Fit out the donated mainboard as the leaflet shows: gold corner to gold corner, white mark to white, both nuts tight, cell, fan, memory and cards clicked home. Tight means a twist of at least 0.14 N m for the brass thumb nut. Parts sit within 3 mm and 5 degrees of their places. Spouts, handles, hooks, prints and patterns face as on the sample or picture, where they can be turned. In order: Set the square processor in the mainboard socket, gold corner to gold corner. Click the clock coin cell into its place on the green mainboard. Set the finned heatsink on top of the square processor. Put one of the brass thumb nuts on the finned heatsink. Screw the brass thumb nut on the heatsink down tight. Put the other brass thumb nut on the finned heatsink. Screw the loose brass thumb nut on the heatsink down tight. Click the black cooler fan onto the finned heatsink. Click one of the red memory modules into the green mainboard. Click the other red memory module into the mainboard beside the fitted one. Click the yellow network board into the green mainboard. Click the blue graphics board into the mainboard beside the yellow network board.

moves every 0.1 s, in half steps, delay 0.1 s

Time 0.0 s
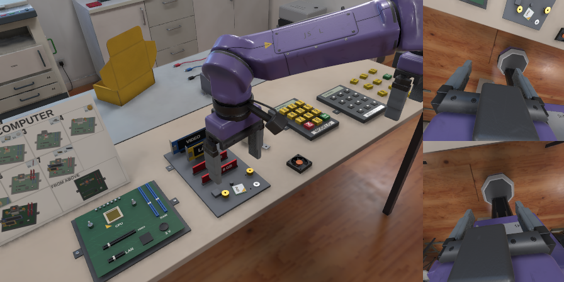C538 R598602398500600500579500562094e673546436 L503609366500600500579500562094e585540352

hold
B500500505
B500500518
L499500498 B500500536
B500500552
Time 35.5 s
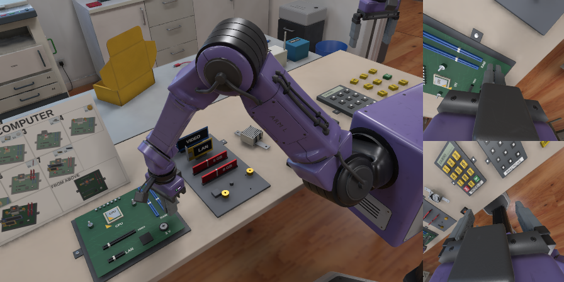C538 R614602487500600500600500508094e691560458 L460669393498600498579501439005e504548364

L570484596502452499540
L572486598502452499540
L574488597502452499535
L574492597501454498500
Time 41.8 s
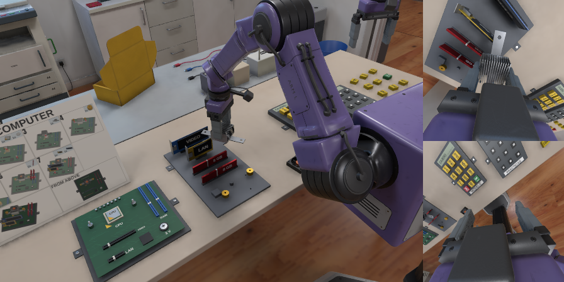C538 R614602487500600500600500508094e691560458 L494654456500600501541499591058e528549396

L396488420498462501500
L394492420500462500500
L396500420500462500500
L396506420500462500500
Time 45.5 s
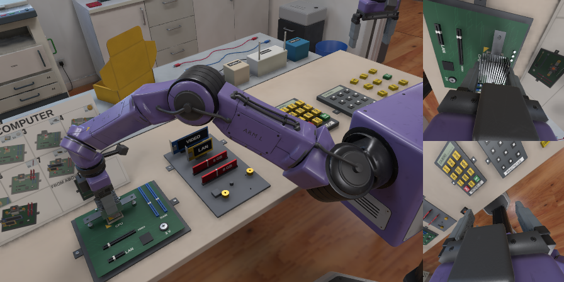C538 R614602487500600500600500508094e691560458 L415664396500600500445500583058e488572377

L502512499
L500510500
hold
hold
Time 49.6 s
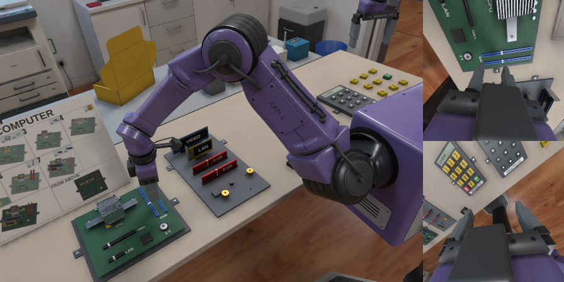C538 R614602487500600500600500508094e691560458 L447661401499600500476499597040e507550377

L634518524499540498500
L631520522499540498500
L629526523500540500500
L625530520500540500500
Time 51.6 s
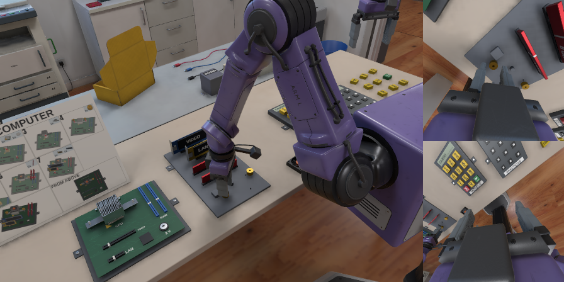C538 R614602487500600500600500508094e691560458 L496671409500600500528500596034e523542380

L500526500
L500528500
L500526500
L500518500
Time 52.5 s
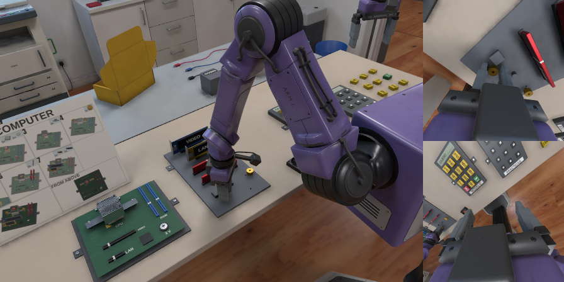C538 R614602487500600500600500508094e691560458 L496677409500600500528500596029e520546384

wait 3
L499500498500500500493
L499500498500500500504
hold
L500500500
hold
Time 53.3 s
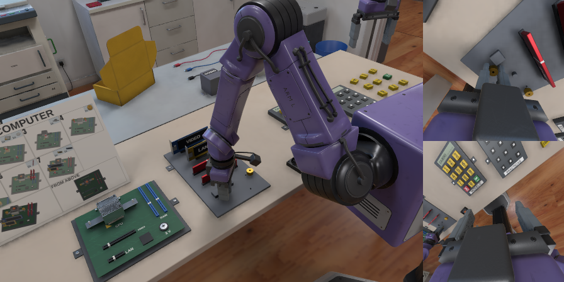C538 R614602487500600500600500508094e691560458 L496677409500600500529500596021e520546384

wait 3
L500498500
L500494500
L496482499
L489468499500496500500
L468458497500488500500
L443454496500478500500
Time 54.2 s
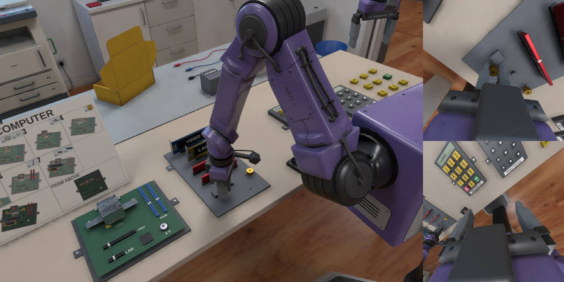C538 R614602487500600500600500508094e691560458 L495675409500600500528500596021e521544382

L413460494500468500500
L390468492500460500500
L376476490500456500500
L370480490500452500500
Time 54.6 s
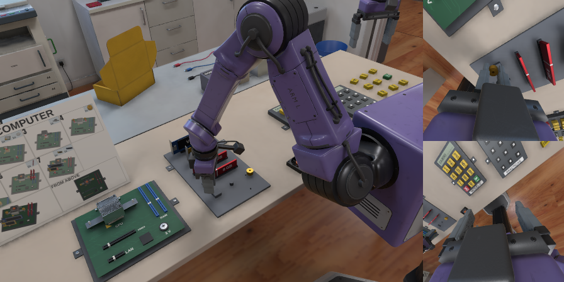C538 R614602487500600500600500508094e691561458 L483668408500600501512499599021e519543379

L370482490500452500500
L370484490499452502500
L370488490499452502500
L370492490499452502500
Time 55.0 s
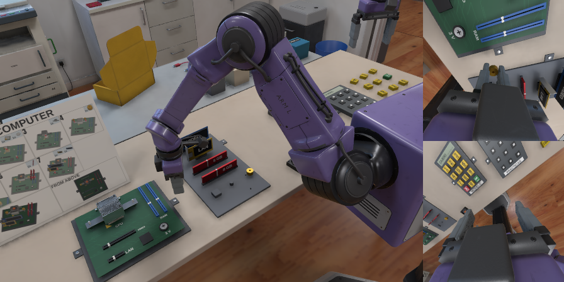C538 R614602487500600500600500508094e691561458 L460664407501600501483500599021e511548380

L372500491501454502500
L381506491501456502500
L402514493501464502500
L426518495501472502500
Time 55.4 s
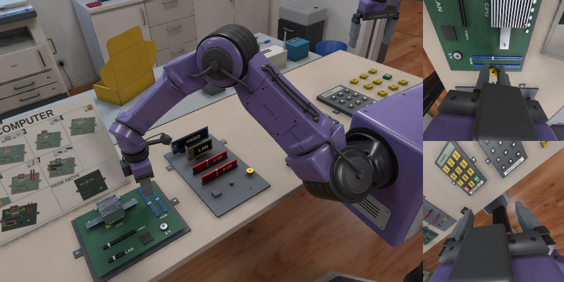C538 R614602487500600500600500508094e691561458 L439664405501600500457500590021e501558382

L455518496501484502500
L479512500
L494506500
hold
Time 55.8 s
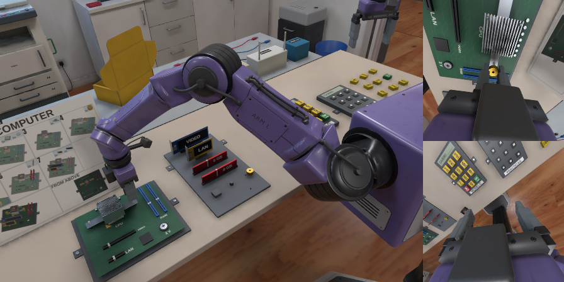C538 R614602487500600500600500508094e691561458 L429667405500600500446500584021e495565383

L500500500500500500500
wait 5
L500502500
L500506500
L500514500
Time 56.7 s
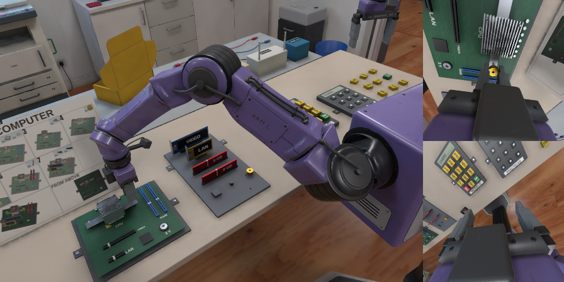C538 R614602487500600500600500508094e691560458 L428667405500600500446500584021e495565383

L500520500502498499500
L502520499
L502516499
hold
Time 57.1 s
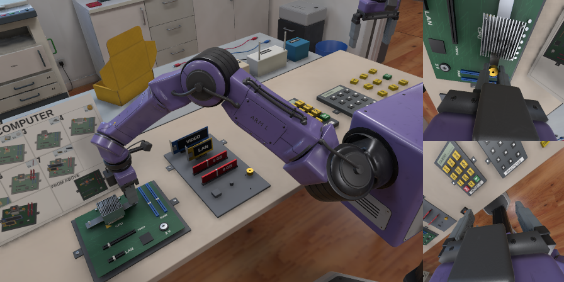C538 R614602487500600500600500508094e691560458 L428670405500600501445499583021e494567383

hold
hold
hold
L500502500500534500500
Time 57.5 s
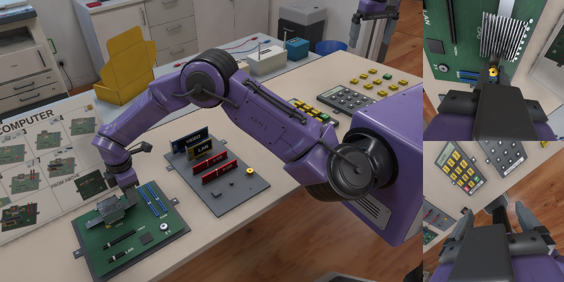C538 R614602487500600500600500508094e691560458 L428671405500600501445499583021e494567383

L500502500500570500500
L500502500500604500500
L500502500500620500500
L500502500500628500500
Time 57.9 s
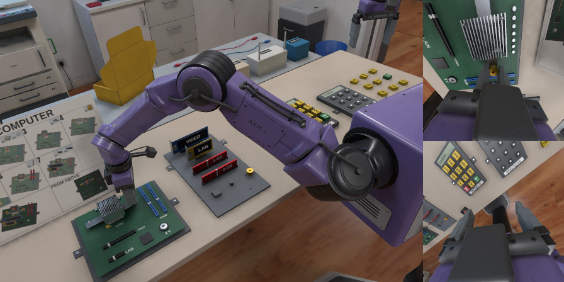C538 R614602487500600500600500508094e691560458 L428671405500600501483499599021e492567381

L502502499500632500500e477506448
L502502499500632500500
L501502498500632500500
L501502498502632499500
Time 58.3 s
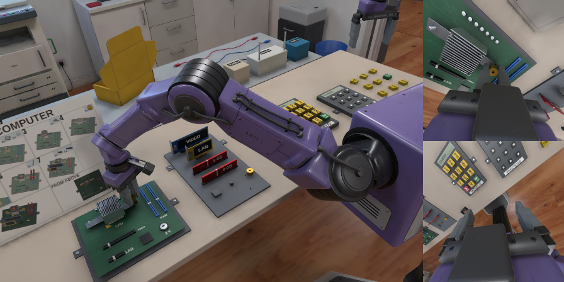C538 R614602487500600500600500508094e691561458 L428671405501600500557499582021e489568372

L501502498502632499500
L501502498502632499500
L500502500500632500500
L500502500500632500500
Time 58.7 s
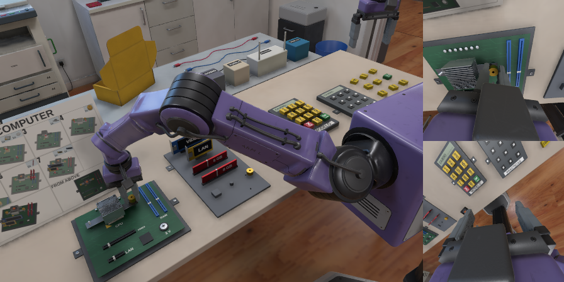C538 R614602487500600500600500508094e691561458 L428671405501600500598499518021e486570364

L499502498502632499500
L499502498502632499500
L499502498502632499500e484534451
L499502498500632500500
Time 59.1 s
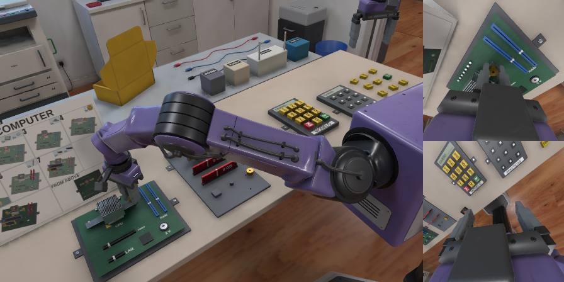C538 R614602487500600500600500508094e691560458 L428671405501600500587499451021e483574357

L499502498502630499500
L499502498502622499500
L499502498502608499500
L499502498501572502500
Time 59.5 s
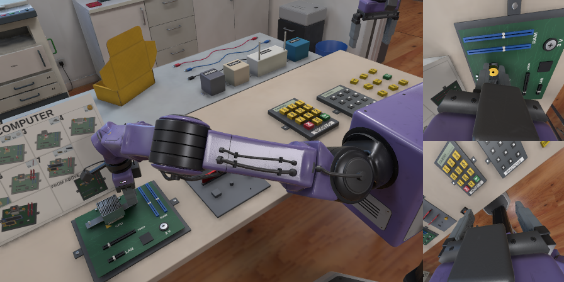C538 R614602487500600500600500508094e691560458 L429671405501600500521500402021e481580350

hold
L499502498500512500500
hold
hold
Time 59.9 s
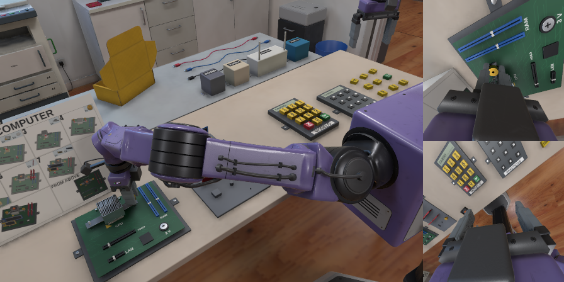C538 R614602487500600500600500508094e691560458 L429671405500600500497500400021e480582348

hold
L499502498500498500511
hold
hold
hold
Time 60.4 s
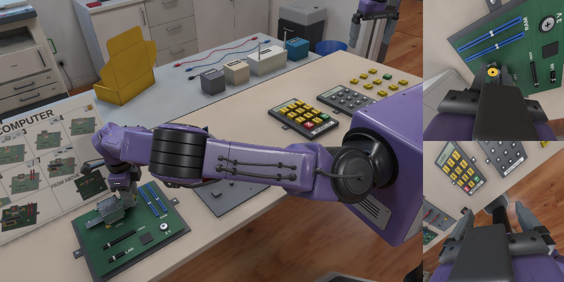C538 R614602487500600500600500508094e691560458 L428671405500600500497500400032e480582348

L501500502500494500500
L501500502500466500500e501496504
L500500500500432500500
L500498500500402500500
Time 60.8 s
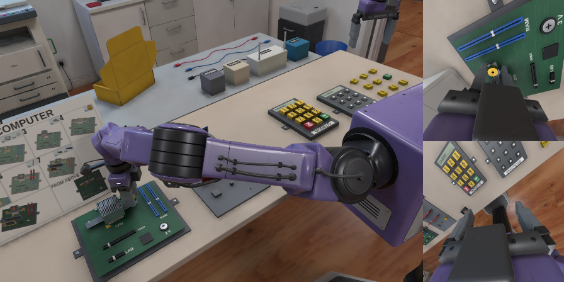C538 R614602487500600500600500508094e691560458 L428671405500600500503500400032e480582348

L500498500500384500500
L502498499500374500500
L502498499500370500500
L500498500499368498500
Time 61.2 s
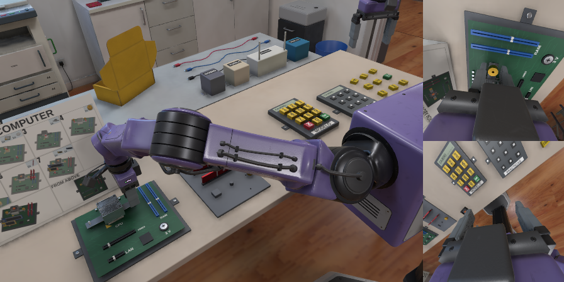C538 R614602487500600500600500508094e691560458 L428671405500600500562500421032e482577353

L500500500499370498500e514476542
L500500500499370498500
L500500500498370501500
L500498500498370501500
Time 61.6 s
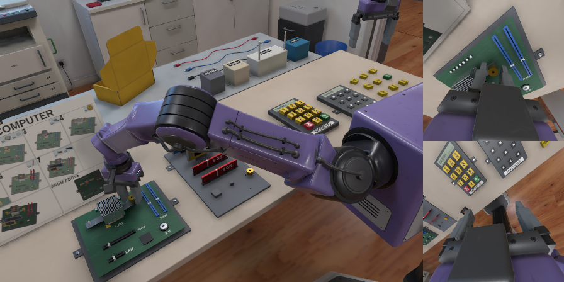C538 R614602487500600500600500508094e691561458 L428671405501600501598499478032e484572360

L500498500498370501500
L500498500500370500500
L500500500499370498500e516490539
L500500500500370500500
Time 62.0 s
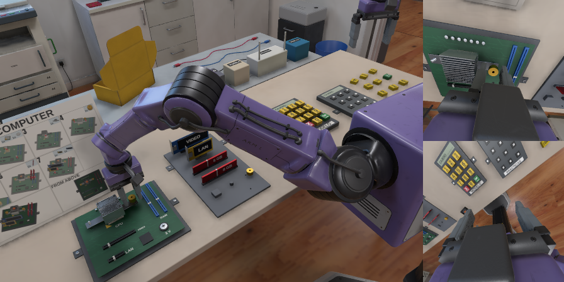C538 R614602487500600500600500508094e691561458 L429671405500600500585500553032e488569369

L500500500500370500500
L500500500500370500500
L500500500500370500500
L500498500500370500500
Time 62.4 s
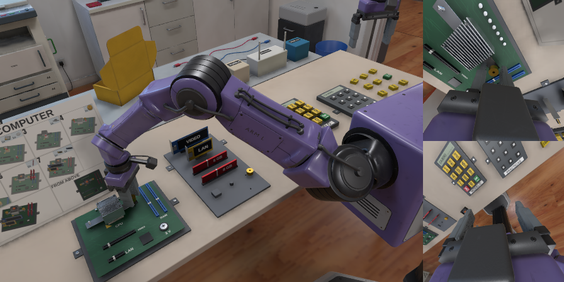C538 R614602487500600500600500508094e691560458 L428671405500600500514499599032e490567376

L500498500499370498500
L500498500499370498500
L500500500500370500500
L500500500500378500500
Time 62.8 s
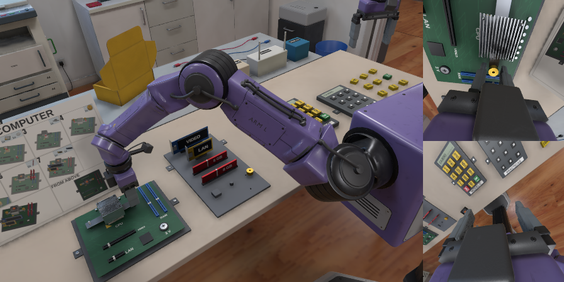C538 R614602487500600500600500508094e691560458 L428671405501600501441500580032e494568384

L500500500500394500500
L500500500500430500500
L500500500500464500500
hold
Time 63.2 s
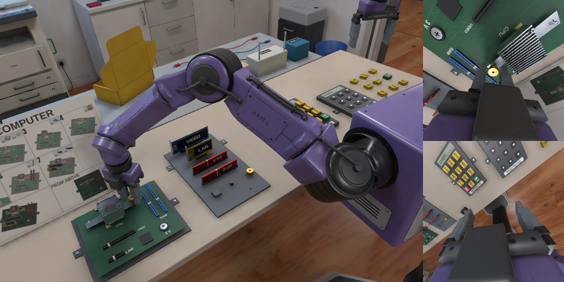C538 R614602487500600500600500508094e691560458 L428671405500600501404500529032e496569389

hold
hold
L500500500500502500484
hold
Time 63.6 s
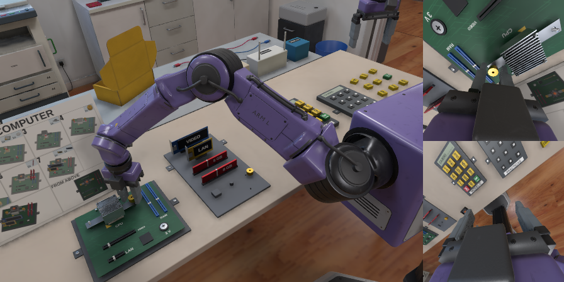C538 R614602487500600500600500508094e691560458 L428671405500600501403500524032e496569389

hold
hold
L500500500500504500500
L500500500500532500494
L500500500500568500500
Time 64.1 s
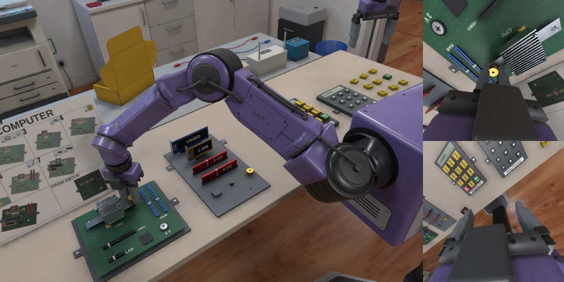C538 R614602487500600500600500508094e691560458 L428671405500600501403500525021e496569389

L500500500500600500500
L500500500500618500500
L500500500500626500500
L500500500500630500500
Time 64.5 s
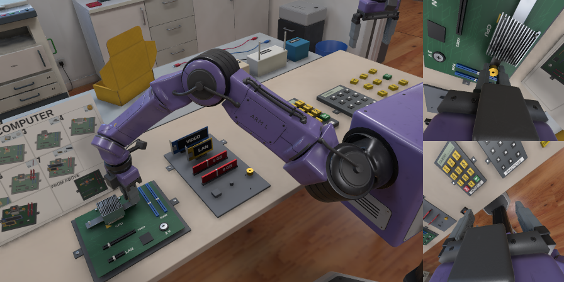C538 R614602487500600500600500508094e691560458 L428671405500600500433500574021e494568385

L502500499502630499500
L502500499502630499500
L502500499502630499500
L502500499502630499500
